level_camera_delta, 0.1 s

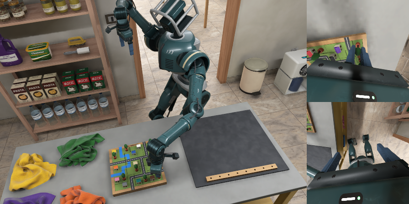R -205 685 1185, 0 100 0, -51 0 86, 110. L -52 1020 573, -1 100 0, -17 -1 -98, 17. Base. Camera 1090, -5 69 72, 100 8 0

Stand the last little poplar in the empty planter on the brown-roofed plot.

L500506500500500500483 B500500500
